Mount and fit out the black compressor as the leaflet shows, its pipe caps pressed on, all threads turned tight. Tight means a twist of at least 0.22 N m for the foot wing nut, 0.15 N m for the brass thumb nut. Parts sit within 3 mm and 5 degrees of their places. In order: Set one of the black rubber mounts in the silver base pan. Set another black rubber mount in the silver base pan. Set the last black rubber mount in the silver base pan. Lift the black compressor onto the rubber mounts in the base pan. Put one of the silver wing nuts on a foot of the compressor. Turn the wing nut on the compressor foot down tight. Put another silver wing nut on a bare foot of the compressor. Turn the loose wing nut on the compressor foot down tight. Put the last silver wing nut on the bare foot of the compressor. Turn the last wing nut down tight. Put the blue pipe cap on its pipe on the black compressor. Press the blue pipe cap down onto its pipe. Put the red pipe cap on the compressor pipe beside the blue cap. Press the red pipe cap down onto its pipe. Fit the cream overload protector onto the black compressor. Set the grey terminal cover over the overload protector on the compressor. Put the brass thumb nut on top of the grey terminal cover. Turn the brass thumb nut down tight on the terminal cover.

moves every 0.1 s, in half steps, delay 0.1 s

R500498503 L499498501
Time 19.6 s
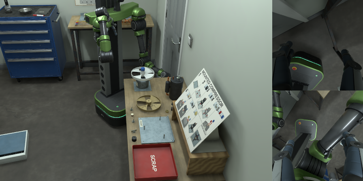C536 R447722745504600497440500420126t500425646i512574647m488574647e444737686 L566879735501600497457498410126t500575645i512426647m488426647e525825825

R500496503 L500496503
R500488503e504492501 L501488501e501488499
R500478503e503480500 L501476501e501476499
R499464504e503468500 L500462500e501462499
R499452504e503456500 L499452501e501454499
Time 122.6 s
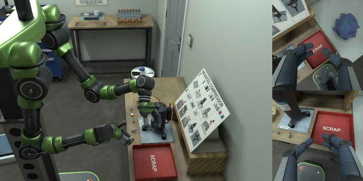C536 R493761492566571524534500406022t500480645i512519647m488519647e377734453 L527730482541587472442501418023t500521645i512481647m488481647e443719543

hold
hold
L492506517500494500500
L487514534500484503500
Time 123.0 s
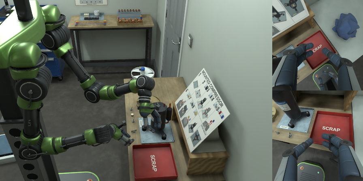C536 R493761491566571524534500406022t500480645i512519647m488519647e377734453 L527730482541587472443501418023t500521645i512481647m488481647e442719543

L478526559500472506500
L472534578500464506500
L465540593500458506500
L464544600500454506500
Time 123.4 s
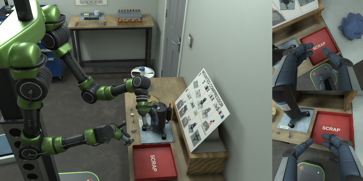C536 R493761491566571524534500406022t500480645i512519647m488519647e377734453 L523736494542588480459499409023t500521645i512481647m488481647e434725549

L463544605499452507500
L463546608499452507500
L460546611499454507500
L459546612497454506500
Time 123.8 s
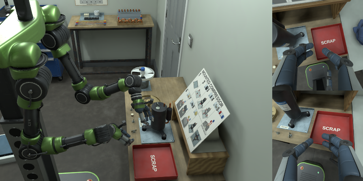C536 R493761491566571524534500406022t500480645i512519647m488519647e377734453 L517744512543590491485497401023t500521645i512481647m488481647e421732557

L458544613496452507500
L456544615496452507500
L456544618496452507500
L456544618497454506500
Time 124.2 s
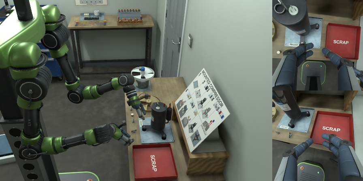C536 R493761492566571524534500406022t500480645i512519647m488519647e377734453 L510751532540592500513495401023t500521645i512481647m488481647e408736563

L458542619496452504500
L457542621496452504500
L455542619496452504500
L456544618496454504500
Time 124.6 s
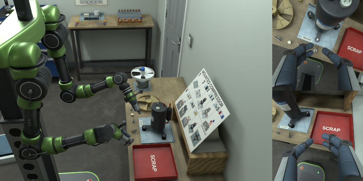C536 R493761492566571524534500406022t500480645i512519647m488519647e377734453 L503759552536593508540493409023t500521645i512481647m488481647e395737566

L458544616496454504500
L459544615494452503500
L462544609494452503500
L463546605494452503500
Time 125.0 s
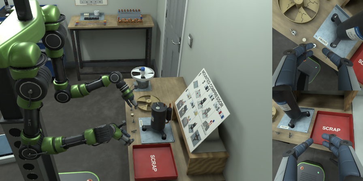C536 R493761492566571524534500406022t500480645i512519647m488519647e377734453 L497767572530594514564491423023t500521645i512481647m488481647e386737565

L467546598493452502500
L470546592493452502500
L473548582494452500500
L480550572494454500500
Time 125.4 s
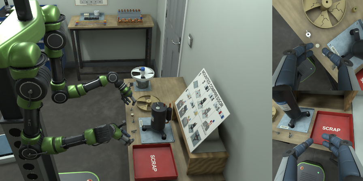C536 R493761492566571524534500406022t500480645i512519647m488519647e377734453 L492775588525595517582489444023t500521645i512481647m488481647e382737563

L487548556494456500500
L492546544496458499500
L497538527496466499500
L499528516497474497500
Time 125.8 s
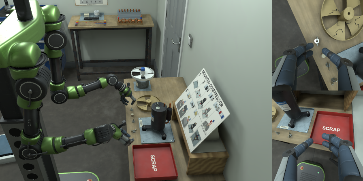C536 R493761492566571524534500406022t500480645i512519647m488519647e377734453 L490783597520596519593487467023t500521645i512481647m488481647e382736562

L502514507499486499500
hold
hold
hold
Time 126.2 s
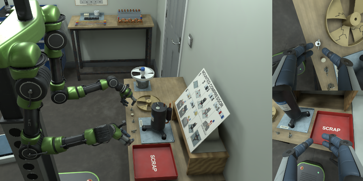C536 R493761492566571524534500406022t500480645i512519647m488519647e377734453 L491785598519596520595486473023t500521645i512481647m488481647e382737562

hold
hold
hold
L497498497
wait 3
L503512500
L506526503
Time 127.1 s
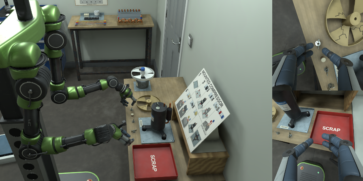C536 R493761492566571524534500406022t500480645i512519647m488519647e377734453 L491785597519596520595486473023t500521645i512481647m488481647e382736562

L510540504
L510546507500502500500
L510544507
L507538507
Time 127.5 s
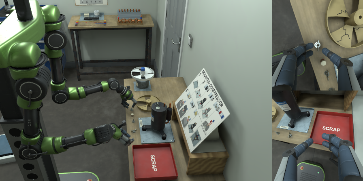C536 R493761492566571524534500406022t500480645i512519647m488519647e377734453 L493791598519596520595487472023t500521645i512481647m488481647e384737563

L503524506
hold
hold
Lt500496500i500505500m500504500
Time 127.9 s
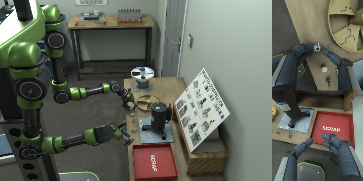C536 R493761492566571524534500406022t500480645i512519647m488519647e377734453 L494796599519596520595487472023t500521645i512481647m488481647e385737563

Lt500495500i500506500m500505500
Lt500495500i500506500m500505500
Lt500495500i500506500m500505500
Lt500495500i500506500m500505500
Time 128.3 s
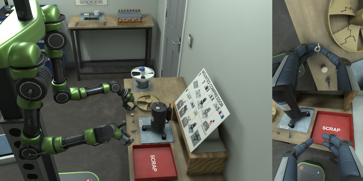C536 R493761492566571524534500406022t500480645i512519647m488519647e377734453 L494796599519596520595487472012t500516645i512486647m488486647e385737563

Lt500495500i500506500m500505500
Lt500495500i500506499m500505500
Lt500495500i500505499m500505500
Lt500495500i500501500m500505500
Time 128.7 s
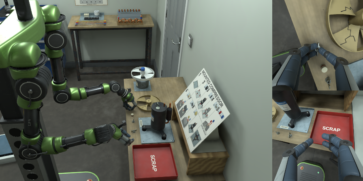C536 R493761492566571524534500406022t500480645i512519647m488519647e377734453 L494796599520596520595486472001t500510646i512493647m488491647e385737563

Lt500496498i500503498m500503498
Lt500493496i500507497m500505497
Lt500490494i500510495m500508495
Li500509496m500508496
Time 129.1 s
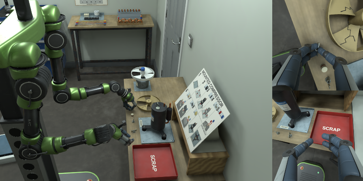C536 R493761492566571524534500406022t500480645i512519647m488519647e377734453 L494796599520596520595486472000t500508645i512494646m488492647e385737563

Lt500495498i500505498m500506498
hold
hold
L497484492500504500500m500507497
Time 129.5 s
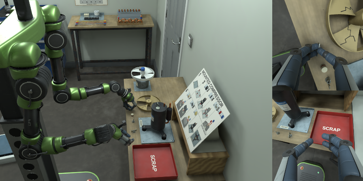C536 R493761492566571524534500406022t500480645i512519647m488519647e377734453 L493796599519596520595487472000t500508645i512495646m488492647e385737563

L497466483500508500500
L503448459500514500500
L510440436500520500500
L522444411500522500500
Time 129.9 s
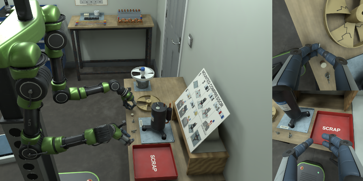C536 R493761492566571524534500406022t500480645i512519647m488519647e377734453 L494790595520596519593487467000t500508645i512495646m488492646e384737563

L531452398500522500500
L538460391500520500500
L542464389499520501500
L544466388497520500500
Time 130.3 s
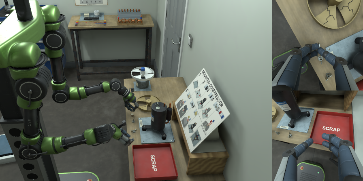C536 R493761492566571524534500406022t500480645i512519647m488519647e377734453 L499782578522596516589487455000t500508645i512495646m488492646e386737565

L544466388497520500500
L544470388499520499500
L542474389499522499500
L540490395499524499500
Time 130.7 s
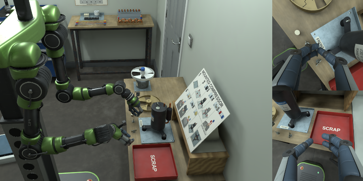C536 R493761492566571524534500406022t500480645i512519647m488519647e377734453 L507777559524596513583487446000t500508645i512495646m488492646e394737565

L535508407500526500500
L522526435500522500500t500494498i500506498m500507497
L511532464499516499500i500505498
L501526487
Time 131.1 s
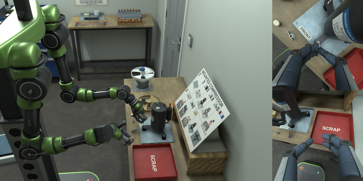C536 R493761491566571524534500406022t500480645i512519647m488519647e377734453 L512779545525596510575487435000t500508645i512495646m488492646e400737564

Lt500495498
hold
hold
hold
